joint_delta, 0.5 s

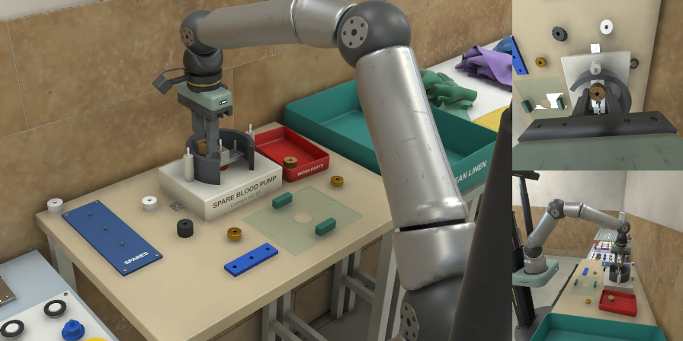R joints 27 39 34 76 -22 72 -83, 635 -68 119, 0 0 -100, 100 1 0, 28. Torso joints 414. Camera -239 576 710, 64 -57 -52, -66 -75 1

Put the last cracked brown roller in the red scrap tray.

R549483506460510554448472
